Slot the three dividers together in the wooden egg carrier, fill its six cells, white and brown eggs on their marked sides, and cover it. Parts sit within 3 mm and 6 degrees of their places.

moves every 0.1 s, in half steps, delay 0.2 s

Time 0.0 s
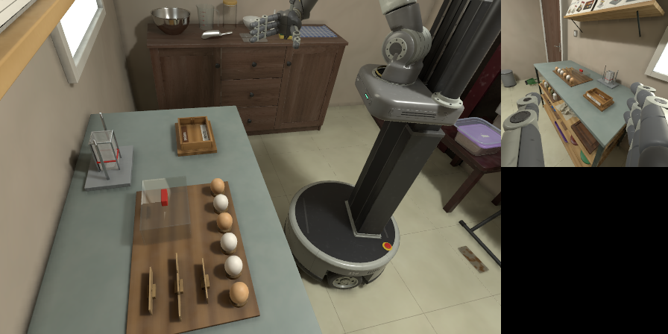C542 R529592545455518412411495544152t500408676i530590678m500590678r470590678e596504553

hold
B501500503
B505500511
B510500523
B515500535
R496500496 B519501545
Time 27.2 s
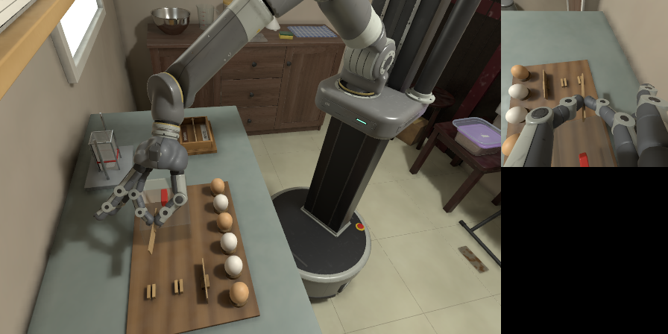C542 R457628359489573432401492507000t500487675i530603674m500509677r470603674e537514428

R506494603496526500500
R506496603496526500500
R506500603496526500500
R506502601496524502500
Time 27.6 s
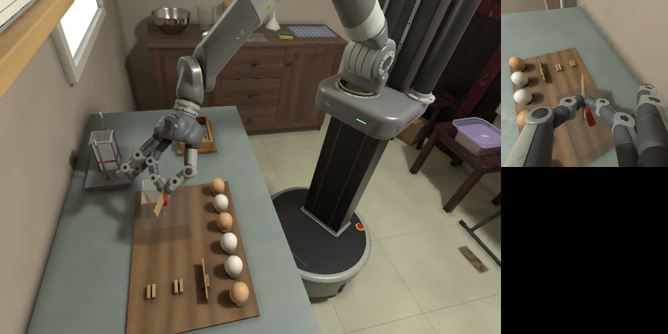C542 R458626383475571433404493528000t500487675i530603674m500509677r470603674e541505438

R506502601496524502500
R506502601496526500500
R504504603496526500500
R506506601496526502500
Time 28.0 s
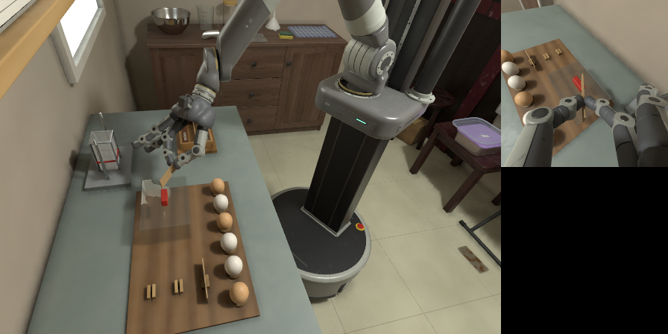C542 R459627405462568437412493546000t500487675i530603674m500509677r470603674e543499446

R506506601496526502500
R506506601496526502500
R504508601496526504500
R506510601498526504500
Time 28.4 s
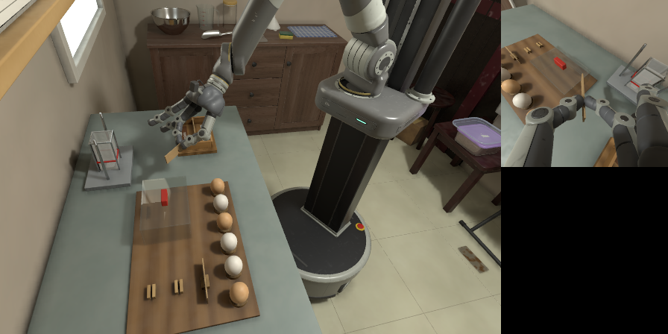C542 R460628428449565444423494563000t500487675i530603674m500509677r470603674e543497452

R506510601498528502500
R506510601496528502500
R504514601496526504500
R504518601498526504500
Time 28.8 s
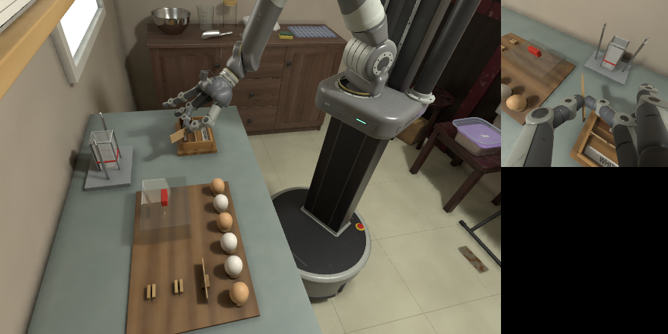C542 R462630451437562454438495578000t500487675i530603674m500509677r470603674e540498457

R506520599498526504500
R505524595498526504500
R505532587498524504500
R503538566500518504500
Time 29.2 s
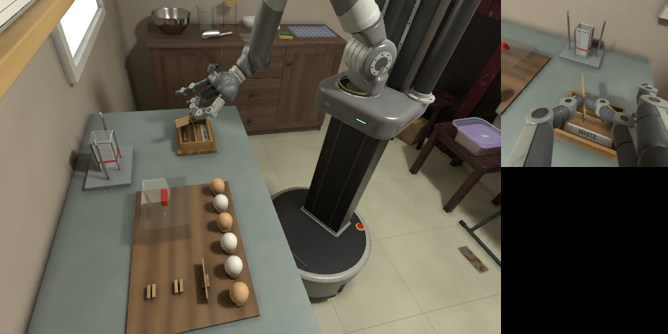C542 R463634473427559466454495589000t500487675i530603674m500509677r470603674e533503462

R503540544500512502500
R502536520
R502528506500502500500
R500518500
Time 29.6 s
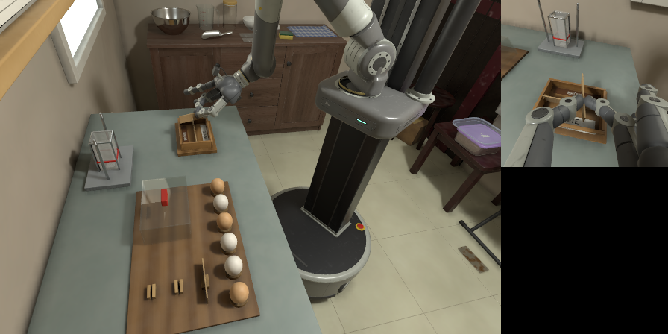C542 R463642484423558473463495593000t500487675i530603674m500509677r470603674e524511465

R500508498
R500504500
R500504500
hold
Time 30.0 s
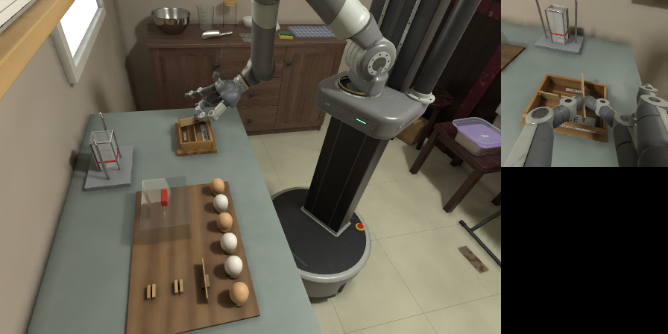C542 R463645484423558473463495593000t500487675i530603674m500509677r470603674e521514465

hold
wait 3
R502502498500500502500
R504504498500500504500
R502506498
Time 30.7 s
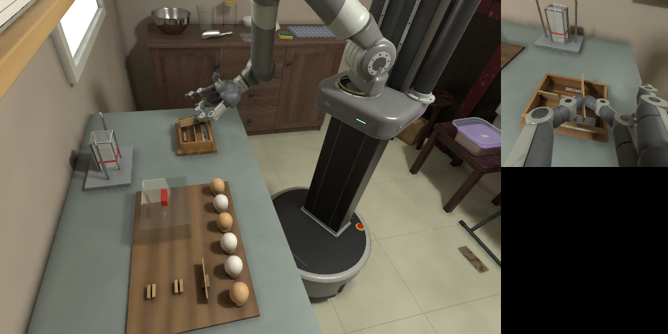C542 R463646484423558473463495593000t500487675i530603674m500509677r470603674e521514465

R500510500500502500500
R500510498500506500500
R502510496500512500500
R502510494500518500500
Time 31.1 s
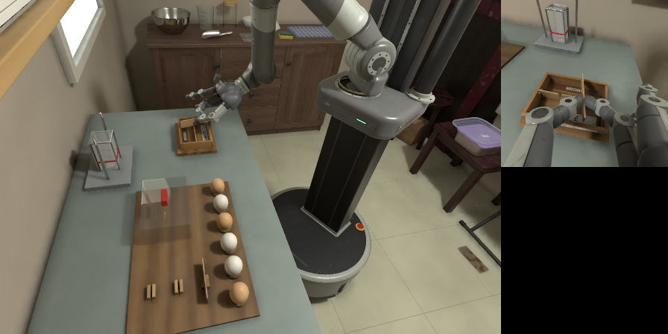C542 R464647484422557474464494593000t500487675i530603674m500509677r470603674e519517464

R503512492500522500500
R503512492502522494500
R502512494505518484500
R498510496506510476500
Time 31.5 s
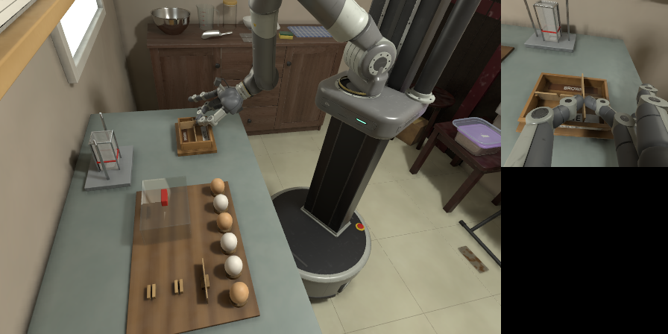C542 R464650482420557485477494597000t500487675i530603674m500509677r470603674e520517457

R496508498508502471500
R496508500508500473500e534462507
R498504500506500478500t500505498i500504498m500493497r500504497
R500502500503500488500t500502499i500501499m500498499r500502499
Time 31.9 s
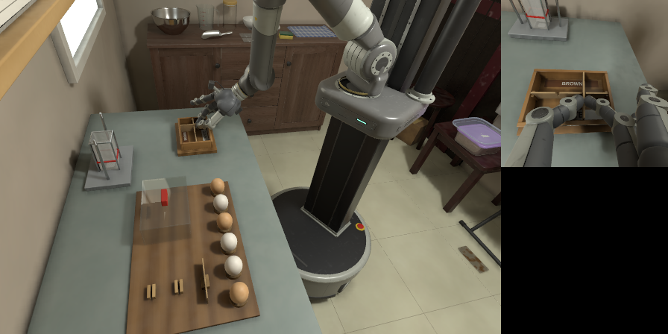C542 R464652482430571492482493598000t500487675i530603674m500509677r470603674e527510456

R500502502502500496500t500499500i500499500m500501500r500501500
Rt500498500i500499501m500502500
R500502500t500496500m500503500
Rt500495500m500504500r500500501
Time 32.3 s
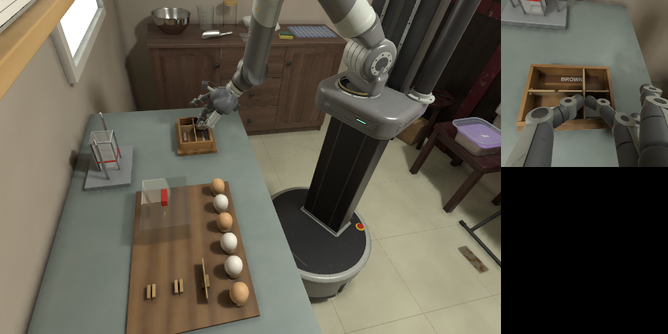C542 R464653482436576494482492598001t500486675i530603673m500510678r470602674e528508456

R500500500t500494500i500510493m500507500r500511493
Ri500511492r500516489
Ri500516488r500516488
R500496500i500512491r500511491
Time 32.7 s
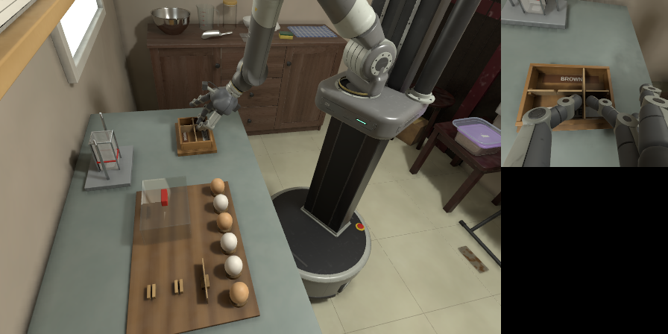C542 R464653482436576494482492598010t500481675i530607671m500515678r470607671e528509456

R500486500i500510492r500508493
R500472500i500506495r500508493
R500456498i500503497
R499448490500498498500i500503497
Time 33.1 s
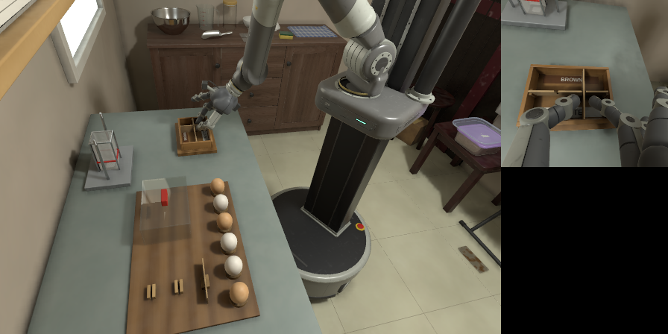C542 R464651482436576494482492598015t500480675i530622659m500518678r470618663e531506457

R496450472500492496500r500505496
R492460449502486494500i500504496
R490470423503480492500r500505496
R491476405503476490500r500502498e533476511
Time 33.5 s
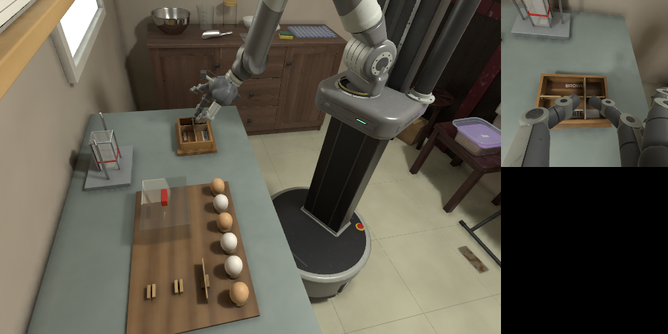C542 R463641478437577492478492597015t500480675i530622660m500518678r470622660e542497459

R494480397505472488500
R496486399505472488500r500501499
R498492402505472488500
R499494410505474488500
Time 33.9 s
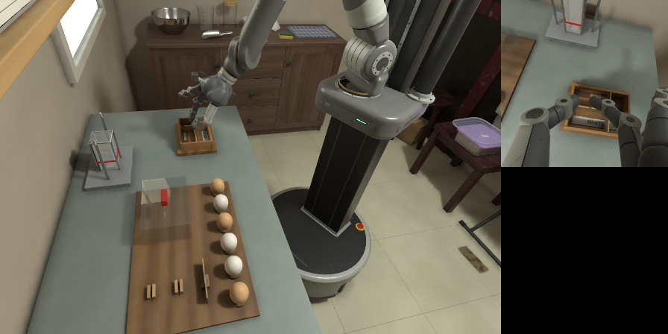C542 R461636457446582483459492591015t500480675i530622659m500518678r470623659e547493460

R501494434505480492500
R502496454502486496500
R503500460500490496500
R501500462500490496500
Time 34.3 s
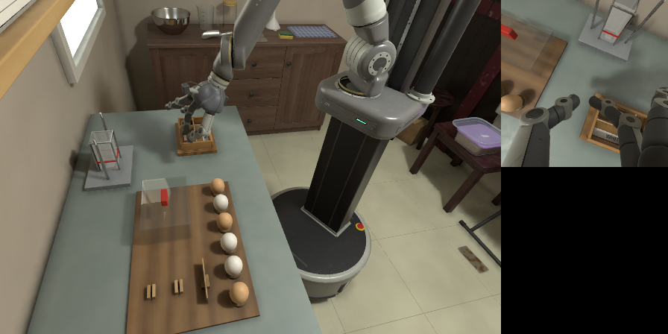C542 R461635439454586479444491582015t500480675i530622659m500518678r470623658e547493465

R501500462502488496500e501504466
R504498450504486494500e504504450
R505498434507482492500e507508440
R508500422509478493500e507512438
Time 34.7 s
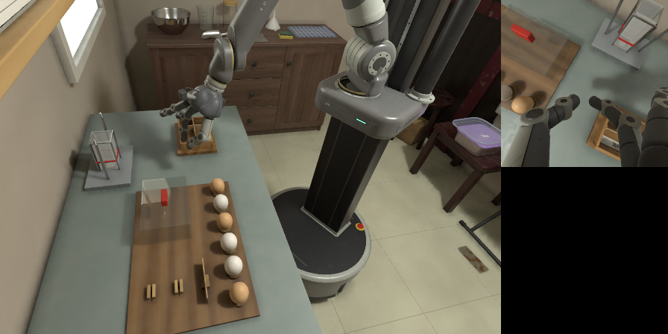C542 R462634430459588476437491577015t500480675i530622659m500518678r470623658e546494459

R509500410509474493500e507514436
R511498403509472493500
R514500399511470493500
R514500397513470493500
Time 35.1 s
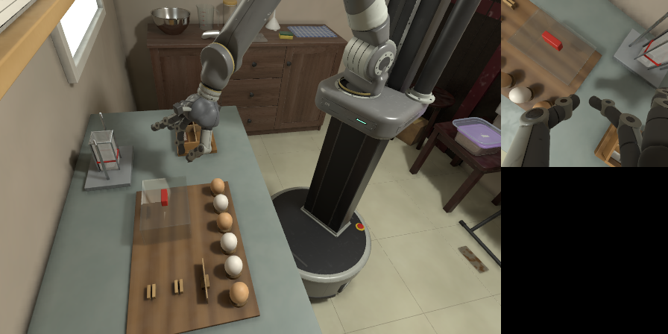C542 R463634412468591475424491564015t500480675i530622659m500518678r470623658e548497445

R516500397513470493500
R518500397512470495500
R520502399512470495500
R522502399512470497500
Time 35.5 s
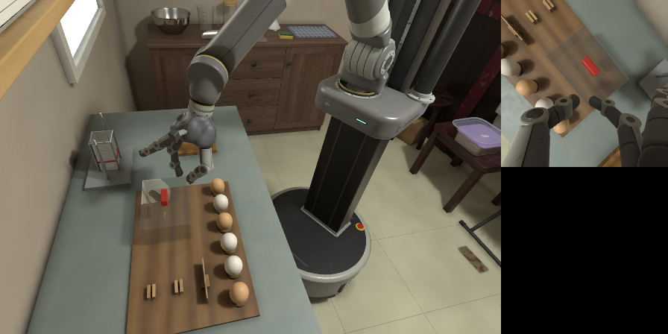C542 R467634389479595478411491544015t500480675i530622659m500518678r470623658e550503429

R524502398512470497500
R526502400512470497500
R528504402512468499500
R530506402512468499500
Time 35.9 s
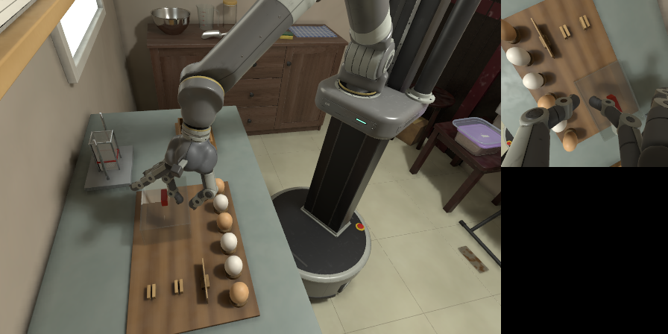C542 R472635367487598484403490522015t500480675i530622659m500518678r470623658e551511417

R534506400512470501500
R536508402512470501500
R539510411512472501500
R536514423512474503500
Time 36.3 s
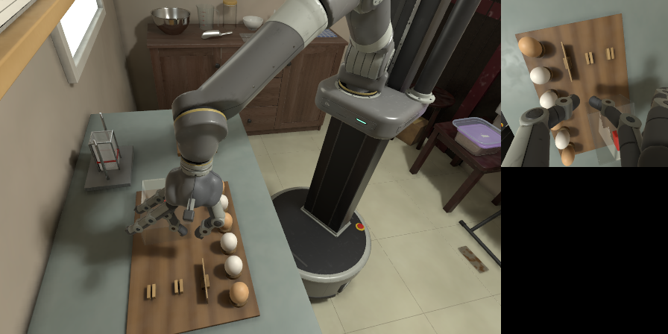C542 R479636345490599491401490497015t500480675i530622659m500518678r470623658e553522405

R531518442508480503500
R521518461504488502500
R510516481502494500500
R502514494500498500500
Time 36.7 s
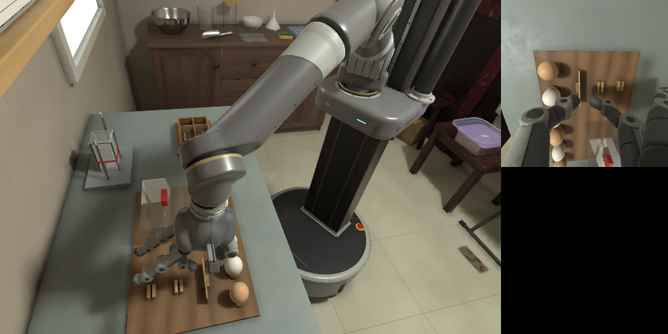C542 R486640330490599497403490479015t500480675i530622659m500518678r470623658e555532398

R500510500
R502506502
hold
hold
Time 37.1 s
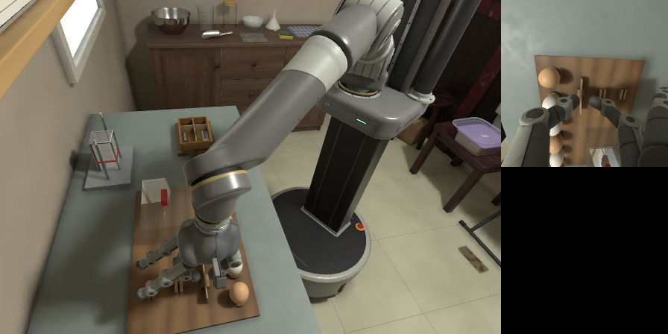C542 R487642329490599498403490477015t500480675i530622659m500518678r470623658e555533397

hold
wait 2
R500508500
R500518500
R500532500
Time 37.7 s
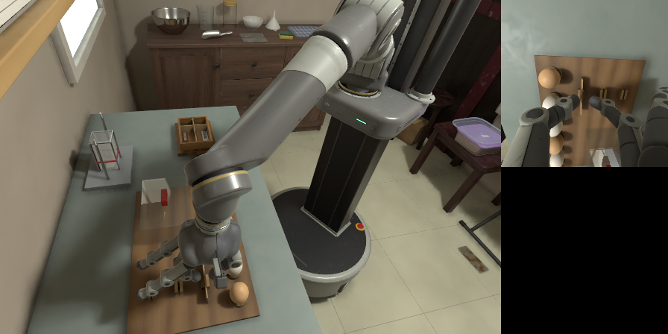C542 R487643329490599497403490477015t500480675i530622659m500518678r470623658e555533397

R498542500
R498540500
R500534500
R502522500
